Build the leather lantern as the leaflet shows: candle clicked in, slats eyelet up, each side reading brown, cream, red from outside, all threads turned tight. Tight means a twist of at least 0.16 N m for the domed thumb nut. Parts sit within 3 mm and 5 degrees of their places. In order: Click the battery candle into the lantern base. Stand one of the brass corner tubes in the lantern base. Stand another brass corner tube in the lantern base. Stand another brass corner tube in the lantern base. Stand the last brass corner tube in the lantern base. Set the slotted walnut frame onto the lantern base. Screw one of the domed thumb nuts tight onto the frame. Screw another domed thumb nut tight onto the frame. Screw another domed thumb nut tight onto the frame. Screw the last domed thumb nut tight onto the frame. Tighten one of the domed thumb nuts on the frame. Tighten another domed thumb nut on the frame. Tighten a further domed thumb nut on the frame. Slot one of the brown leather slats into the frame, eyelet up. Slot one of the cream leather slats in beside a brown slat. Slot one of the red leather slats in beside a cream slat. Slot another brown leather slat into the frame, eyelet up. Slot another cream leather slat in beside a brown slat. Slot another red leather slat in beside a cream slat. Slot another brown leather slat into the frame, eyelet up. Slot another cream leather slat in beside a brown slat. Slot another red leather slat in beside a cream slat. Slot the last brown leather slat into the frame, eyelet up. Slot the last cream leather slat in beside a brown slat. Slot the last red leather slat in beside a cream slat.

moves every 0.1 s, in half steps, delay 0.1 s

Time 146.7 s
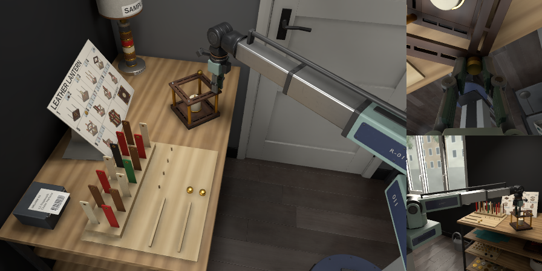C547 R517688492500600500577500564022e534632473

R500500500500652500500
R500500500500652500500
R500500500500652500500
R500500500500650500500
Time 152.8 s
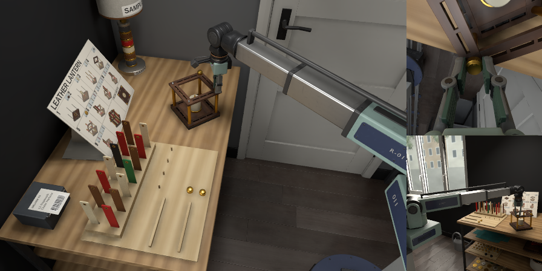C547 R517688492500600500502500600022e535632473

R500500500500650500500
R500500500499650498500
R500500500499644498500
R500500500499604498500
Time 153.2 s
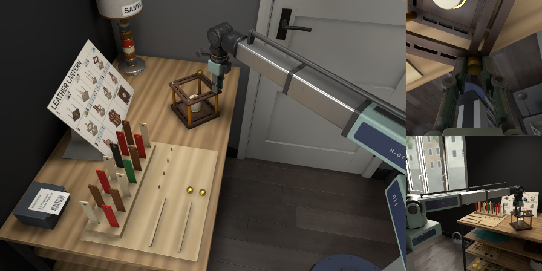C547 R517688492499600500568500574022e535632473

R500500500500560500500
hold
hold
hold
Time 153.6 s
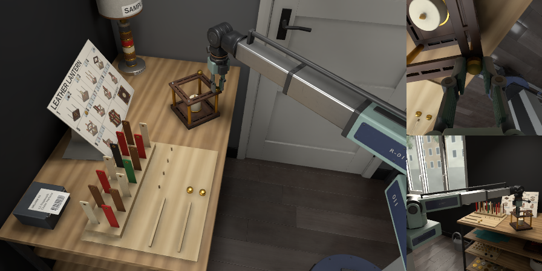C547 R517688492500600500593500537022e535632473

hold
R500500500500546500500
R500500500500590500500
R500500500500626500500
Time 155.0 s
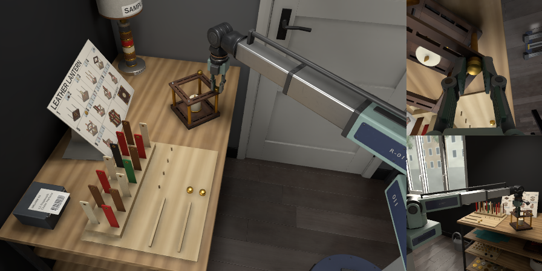C547 R517688492500600500591500459022e535632473

R500500500500588500500
R500500500500626500500
R500500500500632500500
R500500500500600500500
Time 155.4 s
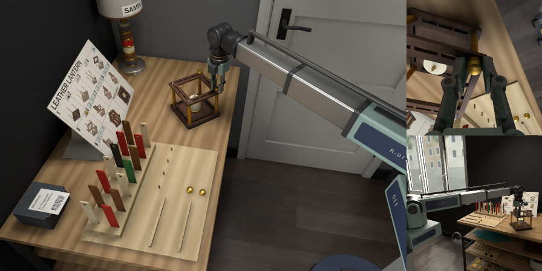C547 R517688492500600500572500430022e535632473

R500500500500558500500
hold
hold
hold
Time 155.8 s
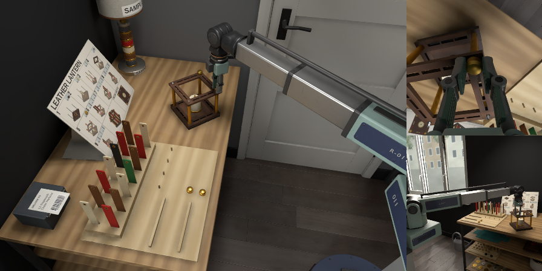C547 R517688492500600500536500407021e534632473

hold
R500500500500502500511
hold
hold
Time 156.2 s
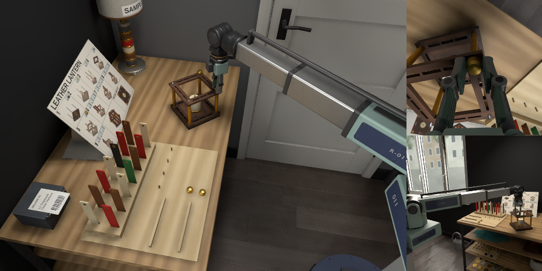C547 R517688492500600500535500406029e534632473

hold
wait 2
R498476497500498500500
R496456491500494500505
R490456466500482500500
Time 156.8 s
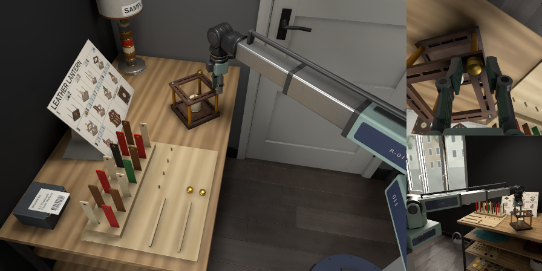C547 R517687492500600500535500406033e534632473

R485474440500468500500
R481498419500456500500
R478512411500450500500
R479520409500448500500
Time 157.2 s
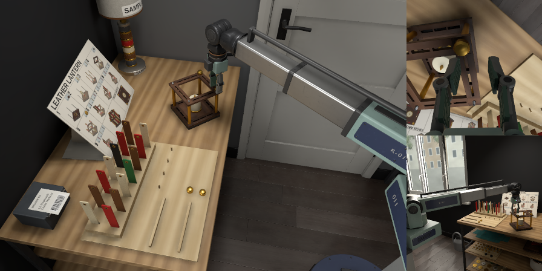C547 R515682482500600500551500414038e532627463

R476522408500448500500
R476524408500448500500
R476522408500448500500
R476522408500448500500
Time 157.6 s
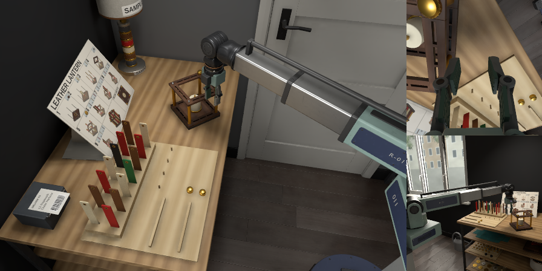C547 R512685470500600501571500430038e530630453

R478522407498448501500
R478522407498448501500
R478524407497450499500
R476524408499450498500
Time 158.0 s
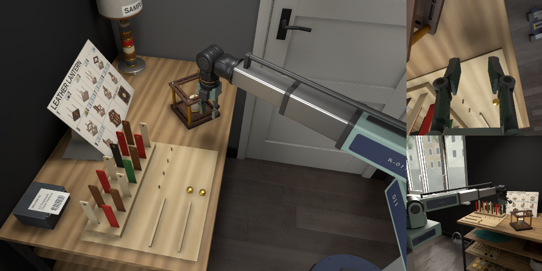C547 R508689455500600500588501453038e528633439

R476524408500450500500
R476522408500448500500
R478522407500448500500
R477522410500448500500
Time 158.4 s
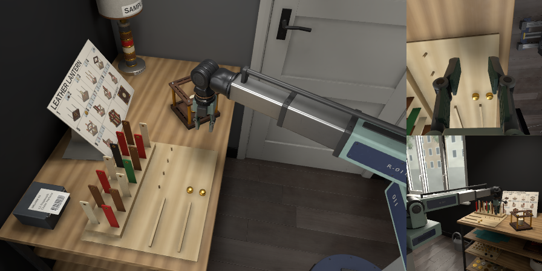C547 R503693438500600500599500483038e524637423

R476522408500448500500
R476522408498448501500
R478524407498448501500
R478524407498448501500
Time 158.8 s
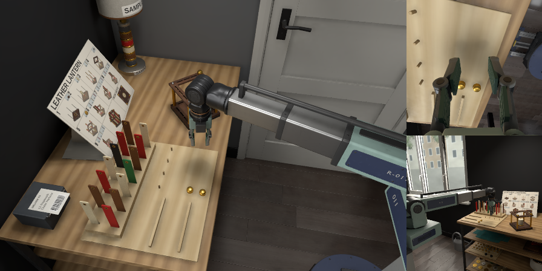C547 R500696425500600500600500509038e522639413

R479524409500450500500
R476524408500450500500
R476528408500450500500
R477538410500448500500
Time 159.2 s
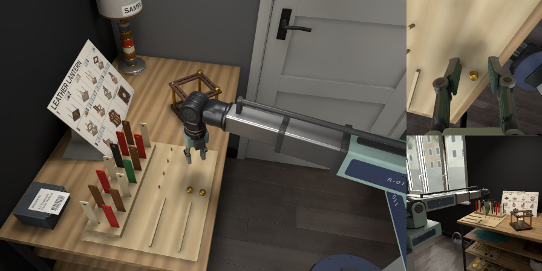C547 R496700410500600500593500537038e519643400

R479548416500452500500
R485556436500464500500
R490558459498478501500
R495544482
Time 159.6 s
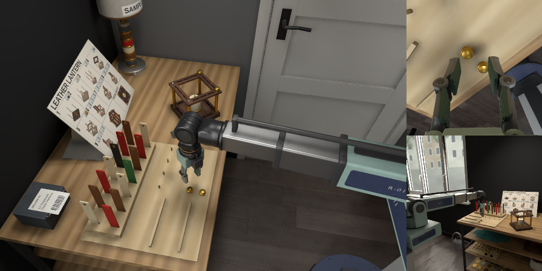C547 R493707397500600501580500560038e516649388

hold
R499508498500498500500
hold
hold
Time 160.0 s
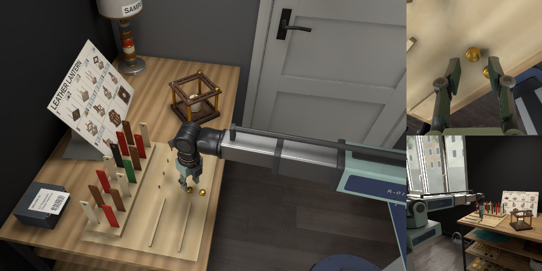C547 R492713394500600500577500564038e516653386

hold
R500516500
R499532498
R499546498
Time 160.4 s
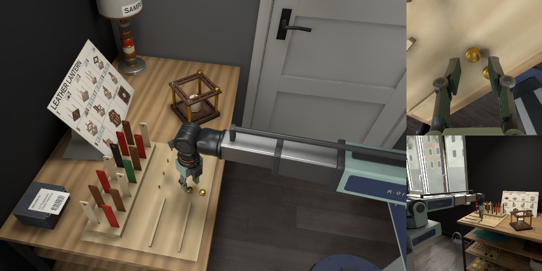C547 R492715394500600500577500564038e516655386

R499546498
R499532498
hold
hold
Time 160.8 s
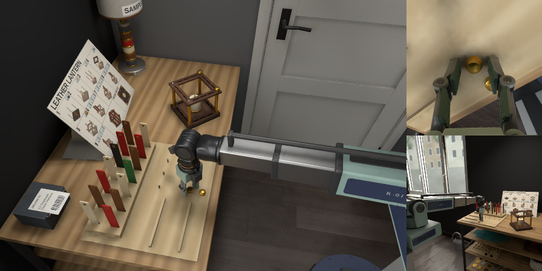C547 R492720394500600500577500564038e516660386

R500502500500500500474
hold
hold
hold
hold
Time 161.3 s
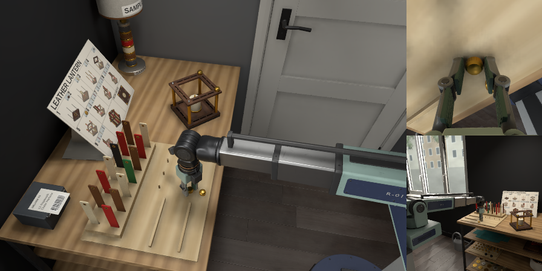C547 R492721394500600500577500564022e515660386

hold
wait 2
R499474503500496500500
R498452508500490500500
R499432520500478500500
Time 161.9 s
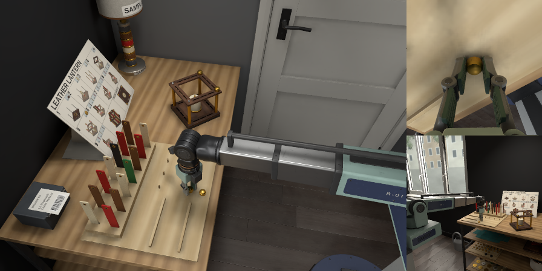C547 R492719394500600500576500564022e515660386

R500432533500464500500
R498442542500454500500
R499454546500450500500
R497466547500448500500
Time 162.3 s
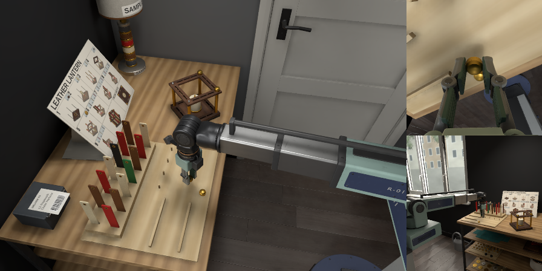C547 R492709399500600500563500578022e515651390

R499472546500448500500
R499478546500448500500
R499480546500448500500
R497480547500448500500
